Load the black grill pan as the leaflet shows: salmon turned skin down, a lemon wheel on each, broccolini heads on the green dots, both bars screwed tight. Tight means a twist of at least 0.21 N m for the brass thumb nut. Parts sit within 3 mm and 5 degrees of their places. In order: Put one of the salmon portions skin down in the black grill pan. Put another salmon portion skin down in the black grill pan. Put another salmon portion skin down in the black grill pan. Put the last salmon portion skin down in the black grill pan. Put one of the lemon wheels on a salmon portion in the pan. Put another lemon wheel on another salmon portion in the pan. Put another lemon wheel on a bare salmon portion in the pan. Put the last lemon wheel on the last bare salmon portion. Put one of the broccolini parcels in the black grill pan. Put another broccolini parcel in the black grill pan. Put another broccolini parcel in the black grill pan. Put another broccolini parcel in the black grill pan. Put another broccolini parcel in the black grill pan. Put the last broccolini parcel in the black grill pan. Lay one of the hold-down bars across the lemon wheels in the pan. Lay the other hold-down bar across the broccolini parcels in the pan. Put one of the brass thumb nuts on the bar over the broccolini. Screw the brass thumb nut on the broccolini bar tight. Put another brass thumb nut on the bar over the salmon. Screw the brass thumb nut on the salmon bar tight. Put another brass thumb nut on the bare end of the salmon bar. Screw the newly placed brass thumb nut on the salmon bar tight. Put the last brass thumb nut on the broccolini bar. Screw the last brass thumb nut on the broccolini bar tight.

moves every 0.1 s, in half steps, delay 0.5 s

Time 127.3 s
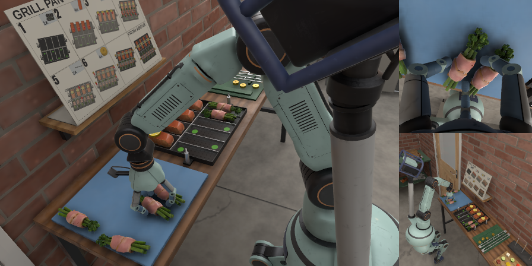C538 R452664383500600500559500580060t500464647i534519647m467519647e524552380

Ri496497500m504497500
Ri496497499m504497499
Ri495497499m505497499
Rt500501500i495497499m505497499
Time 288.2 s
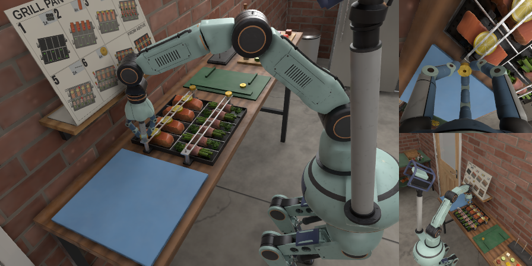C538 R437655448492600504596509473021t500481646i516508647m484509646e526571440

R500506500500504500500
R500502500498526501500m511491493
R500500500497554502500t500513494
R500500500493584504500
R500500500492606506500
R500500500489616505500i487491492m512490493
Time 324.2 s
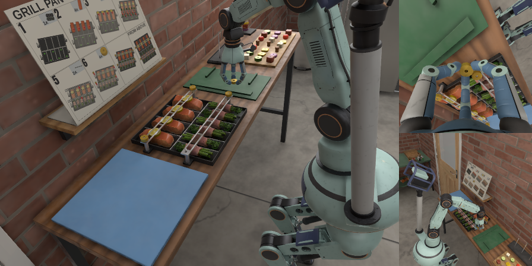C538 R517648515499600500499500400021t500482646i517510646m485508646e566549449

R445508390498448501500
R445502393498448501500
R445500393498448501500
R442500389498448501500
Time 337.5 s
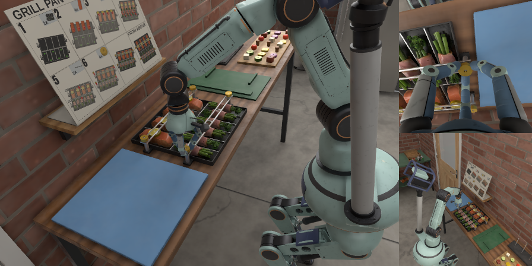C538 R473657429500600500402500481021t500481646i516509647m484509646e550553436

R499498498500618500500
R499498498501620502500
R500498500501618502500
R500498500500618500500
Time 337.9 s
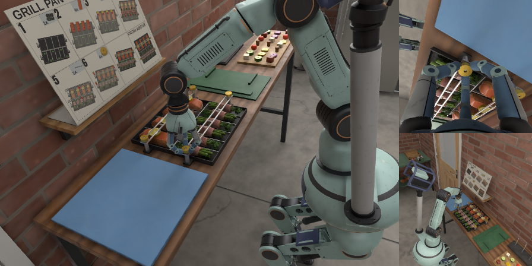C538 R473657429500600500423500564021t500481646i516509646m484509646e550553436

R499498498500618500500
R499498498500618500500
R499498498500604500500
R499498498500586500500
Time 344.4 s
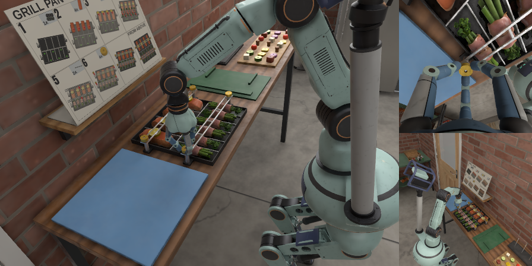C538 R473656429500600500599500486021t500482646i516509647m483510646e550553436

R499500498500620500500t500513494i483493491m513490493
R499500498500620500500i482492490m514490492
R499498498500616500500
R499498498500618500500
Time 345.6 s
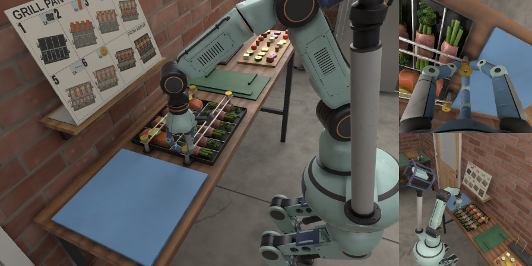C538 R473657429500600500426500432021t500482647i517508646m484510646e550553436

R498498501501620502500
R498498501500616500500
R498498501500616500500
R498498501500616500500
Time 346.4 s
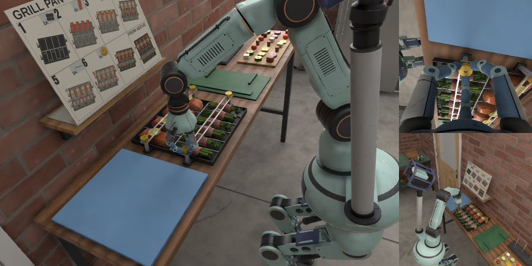C538 R473657429500600500449500586021t500482646i516509646m484510646e550553435

R500498500500614500500
R500498500500594500500
R500498500500572500500
R502498499500540500500
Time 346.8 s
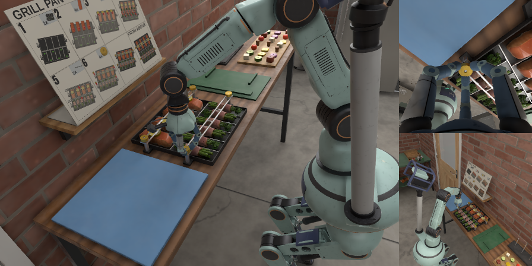C538 R473657429500600500534500594021t500482646i516509646m483510646e550553436

Rt500511495i485494493m512491493
Rt500509496i487495494m510492495
Rt500510495i486494493m511492494
Rt500509496i488495494m509493495
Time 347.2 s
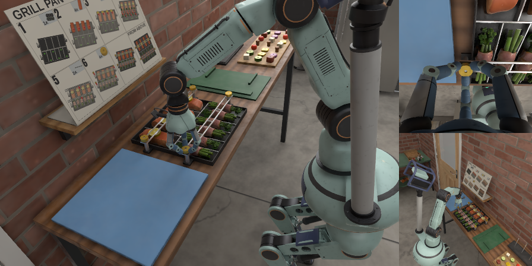C538 R473657429500600500590500544021t500482646i516509646m483510646e550553436

Rt500503499i496498499m503498499
Rt500499500i501501500m499501500
Rt500497500i503502500m497502500
Rt500495500i504503500m496502500
R500500500t500493499i505503499m495503500
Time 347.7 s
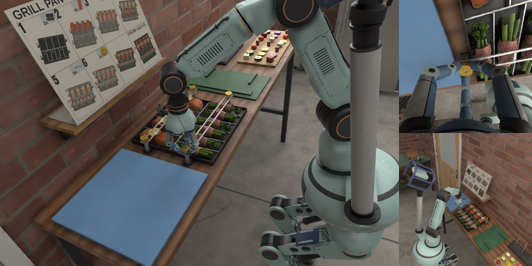C538 R473657429500600500594500533022t500482647i516509647m483510646e550553436

Rt500495500m497501501
Rt500498500i502501500m498501500
R500500500500496500500
R500498500500476500500
R500498500500452500500
R500498500500424500500
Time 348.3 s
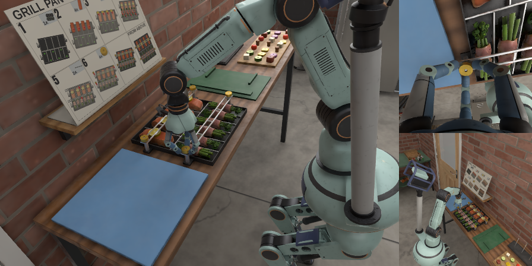C538 R473656429500600500594500533034t500475646i521512647m478513646e550553436

R500498500500404500500
R500498500500394500500
R500500500500392500500
R500500500500392500500
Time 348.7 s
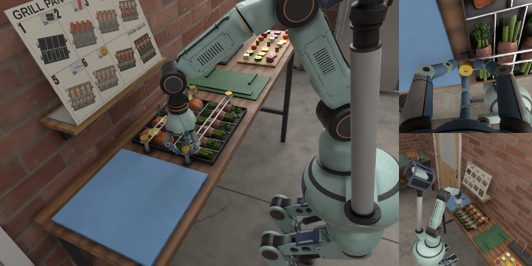C538 R473656429500600500589500545036t500474647i523513647m477513646e550553436

R500500500500394500500
R500500500500392500500
R500500500500394500500
R500500500500392500500
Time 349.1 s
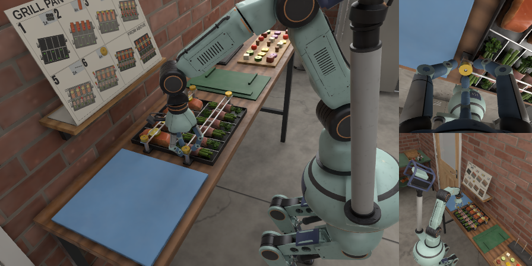C538 R473656429500600500538500593036t500474647i523513647m477513646e550553436

R500500500500394500500
R500500500500392500500
R500502500500396500500
R500502500499392498500
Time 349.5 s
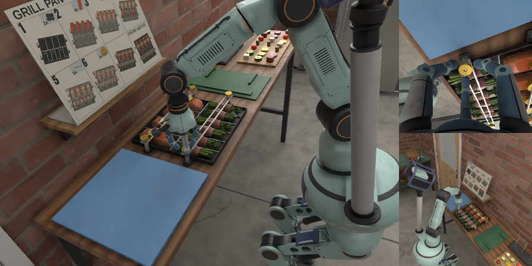C538 R473656429500600500459499591036t500474647i523513647m477513646e550553435

R498500501499394498500
R498500501500394500500
R500500500500392500500
R502502499500392500500
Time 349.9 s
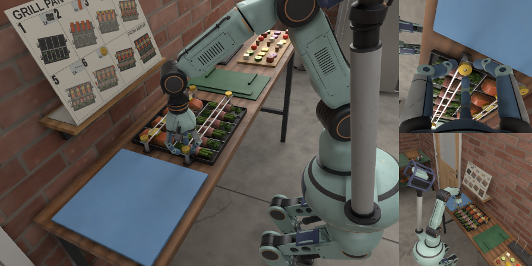C538 R473656429499600500406499535036t500474647i523513647m477513646e550553436

R500502500500396500500
R500502500500414500500
R500502500500436500500
R500502500500466500500
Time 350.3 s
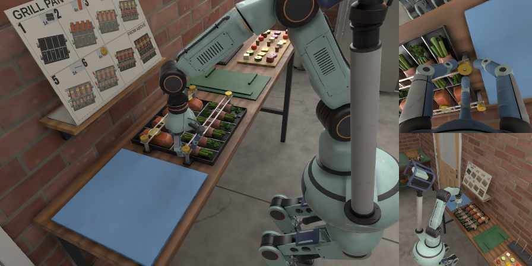C538 R473656429500600500410500457036t500474647i523513647m477513646e550553436

R500500500500488500500
hold
hold
Rt500505500i495497500m504498500
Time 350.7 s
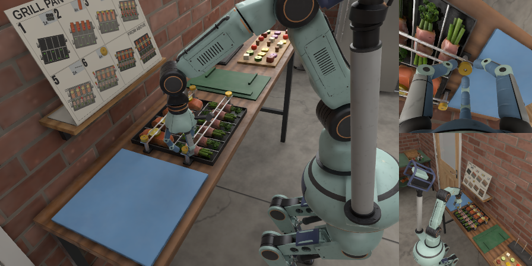C538 R473657429500600500459500409036t500474647i523513647m477513646e550553436

hold
Rt500505500i495497500m504498500
Rt500505500i495497500m504498500
Rt500500499i495497500m504498500
Rt500499499i499500499m504498500
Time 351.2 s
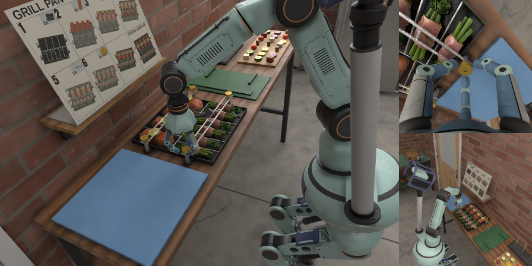C538 R473657429500600500468500405036t500474647i523513647m477513646e550553436

Rm504497500
Rt500513495i484491491m513492493
Rt500522490i472484483m524486484
Ri474485484
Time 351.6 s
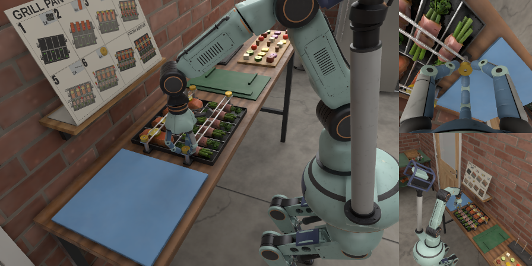C538 R473657429500600500468500405026t500479647i518510647m482511646e550553436

R500500500500512500500t500522489i471484481m526486482
R500500500500536500500
R500500500500564500500
R500500500501590502500i472483480m526487482
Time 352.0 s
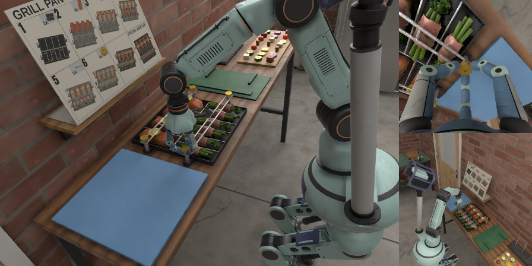C538 R473657429500600500468500405021t500480646i516509646m485508646e550553436

R500500500501602502500t500522488i470482478m528486480
R500500500500606500500t500525486i467480475m531485477
R500500500500604500500t500528484i465478471m534483473
R499500498500606500500t500529482i463478469m535483471
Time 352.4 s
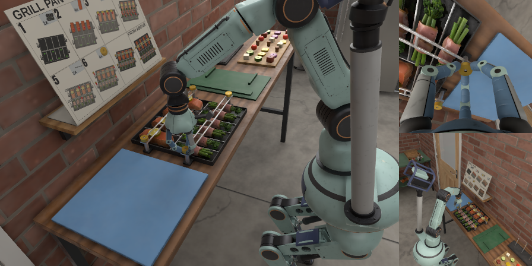C538 R473657429500600500451500413020t500481646i515510646m485508646e550553436

R499498498500606500500
R499498498500608500500
R499498498500608500500
R499498498500606500500
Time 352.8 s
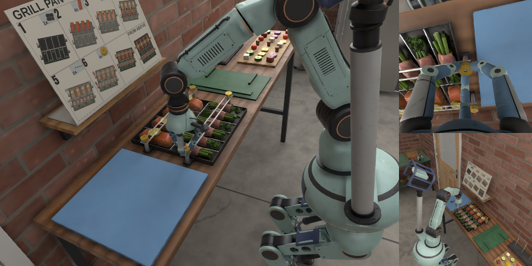C538 R473657429500600500402500480020t500482646i515510646m485508646e550553436

R497498499501606502500
R497498499501606502500
R497498499500606500500i464477469m536484471
R497498499500608500500
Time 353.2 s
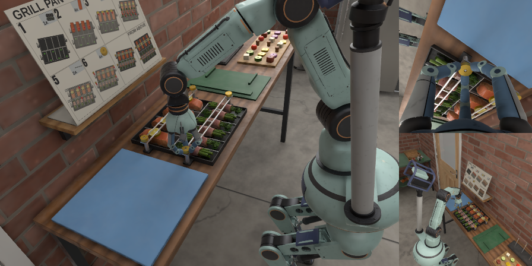C538 R473657429500600500418500557020t500482645i515510646m484507646e550553436

R497498499501596502500
R500498500501576502500i462483469m533478471
R498498501500550500500t500527484i460490471m531474471
R499498503500522500500t500526484i459496472m528470471
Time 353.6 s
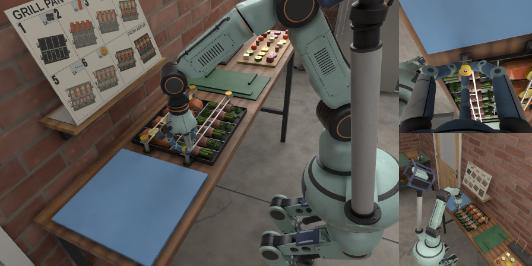C538 R473657429500600500483500598020t500482645i516509646m486509646e550553435

Ri459498473m526467471
Ri459500473m526466470
Ri459501473m525465470
Rt500514493i475497487m518483487
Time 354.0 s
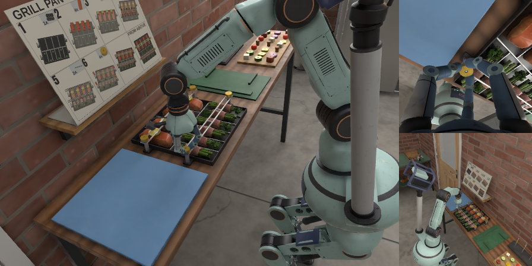C538 R473657429500600501537499593019t500484644i517497644m491517645e550553435

Rt500501500i500499500m501500500
Rt500498500i502501500m499501500
Rt500496500i503502500m497502500
Rt500494500i506508500m492501500
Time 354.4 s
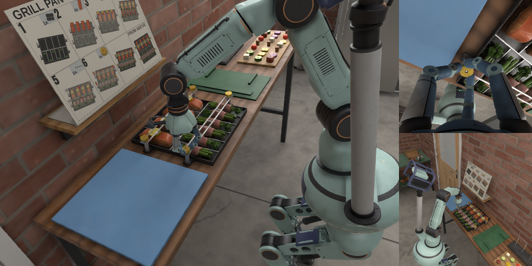C538 R473657429500600500542500591019t500484644i516497644m491517645e550553435

Rt500492500i507512501m489498500
Rt500494501i503512502m491496501
Rt500498501i500509502m494496501
R500500500500496500500m497497501
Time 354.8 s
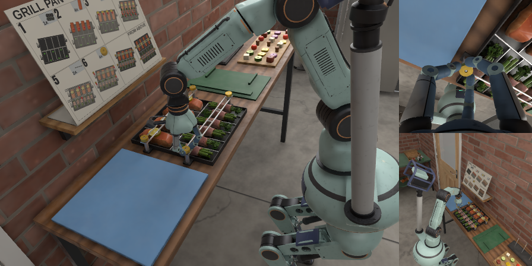C538 R473657429500600500542500591025t500480645i520497645m490519645e550553435

R500500500500492500500
R500500500500492500500i499501500
Rm500499500
hold
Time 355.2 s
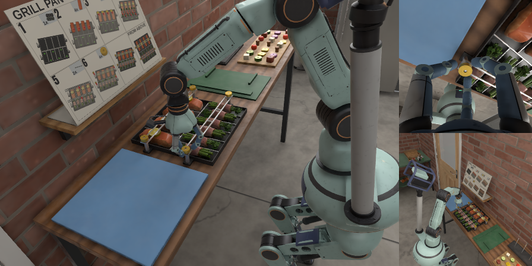C538 R473657429500600501542499591037t500473646i524510646m479515646e550553435

hold
Rt500504500i495498500m504497500
hold
Rt500504500i495498500m504497500
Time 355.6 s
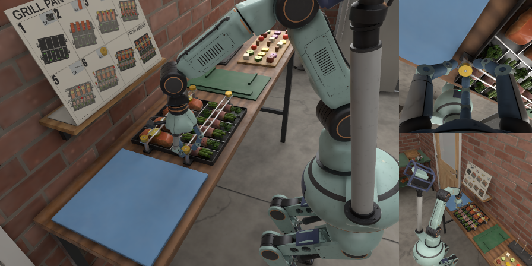C538 R473657429500600501537499593036t500474646i523513647m477513647e550553435

Rt500504500i495497500m504498500
Rt500504500i495497500m505498500
Rt500504501i495497500m500500499
Rt500505498i492495496m508495496
Rt500517491i478487485m523487486
Rt500522487i472483479m529483481
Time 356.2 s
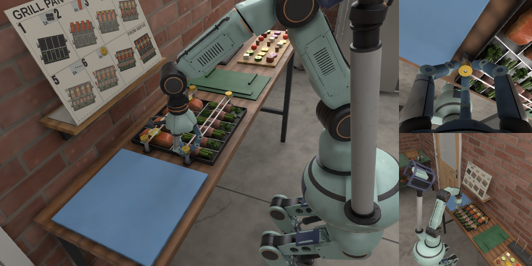C538 R473657429500600501537499593028t500478646i518511647m481511647e550553435

Rt500521488i473484480m528485481
R500498500500518500500m527486482
R500498500500550500500t500520489
R498498501500556500500
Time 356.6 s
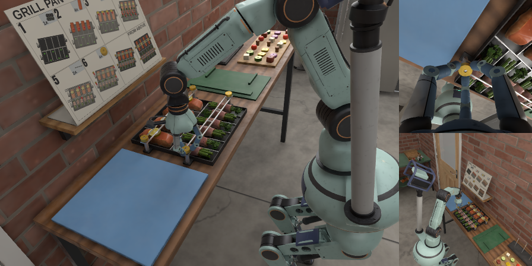C538 R473657429500600501537499593023t500481647i516509647m482510647e550553435

R498498501500530500500t500523486i468485476m528482479
Rt500526484i464485472m529478476
R498498501500502500500t500525485i465486474m528478477
Rt500519489i470490481m523480483
